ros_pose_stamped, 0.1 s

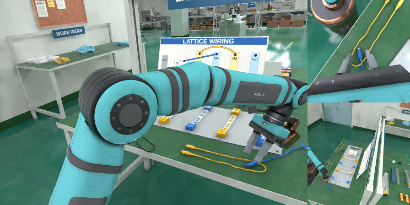R 633 -450 43, -29 39 -87, 81 59 0, 41. Camera -28 -393 503, 85 36 -39, 35 -93 -9
pose: {position: {x: 0.6331, y: -0.4495, z: 0.0432}, orientation: {x: -0.441, y: -0.862, z: -0.113, w: 0.224}}
gripper: {position: 0.0406}

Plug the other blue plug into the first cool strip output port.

pose: {position: {x: 0.6328, y: -0.4490, z: 0.0356}, orientation: {x: -0.438, y: -0.858, z: -0.125, w: 0.238}}
gripper: {position: 0.0196}
